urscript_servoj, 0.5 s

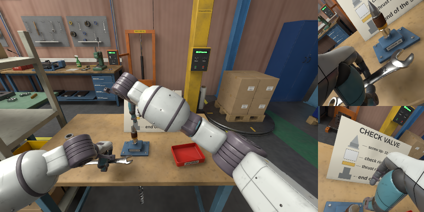R joints 96 1 -64 86 29 -104 78, 779 214 217, 3 7 -100, 97 -23 2, 21, tips 21 29 153, 23 87 154, 8 54 93. L joints 44 63 -30 132 31 -85 60, 593 327 51, 1 6 -100, -98 -20 -2, 6, tips 26 -39 133, 27 -77 135, 9 -55 79. Torso joints 466. Base. Camera 214 13 594, 88 13 -47, 14 -99 0
servoj([1.6839, 0.0195, -1.1182, 1.5049, 0.5080, -1.8186, 1.3609]) # right
rq_move(210) # right
set_thumb([0.021, 0.029, 0.153]) # right
set_index([0.023, 0.087, 0.154]) # right
set_middle([0.008, 0.054, 0.093]) # right
servoj([0.7745, 1.1023, -0.5219, 2.3031, 0.5401, -1.4793, 1.0486]) # left
rq_move(241) # left
set_thumb([0.026, -0.039, 0.133]) # left
set_index([0.027, -0.077, 0.135]) # left
set_middle([0.009, -0.055, 0.079]) # left
set_torso([0.466])
set_base([0.000, 0.000, 0.0000])

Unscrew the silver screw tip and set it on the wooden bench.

servoj([1.8376, -0.0618, -1.3091, 1.3727, 0.7079, -1.9822, 1.7914]) # right
set_index([0.022, 0.087, 0.154]) # right
servoj([0.7733, 1.1032, -0.5212, 2.3038, 0.5408, -1.4782, 1.0493]) # left
rq_move(255) # left
set_thumb([0.027, -0.048, 0.130]) # left
set_index([0.028, -0.067, 0.130]) # left
set_base([0.000, 0.000, 0.0002])
